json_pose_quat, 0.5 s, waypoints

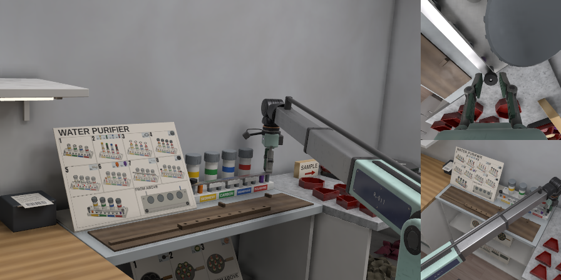R 919 -403 86, 0 0 -100, 80 -59 0, 35. Base. Camera -327 943 495, 75 -64 -17, -64 -77 6
{"arm": {"position": [0.919, -0.403, 0.086], "rotation": [0.001, 0.893, 0.450, -0.001], "gripper": 0.035}, "base": [0.000, 0.000, 0.000]}

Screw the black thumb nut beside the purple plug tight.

{"arm": {"position": [0.871, -0.403, 0.149], "rotation": [0.001, 0.866, 0.499, -0.001], "gripper": 0.075}}
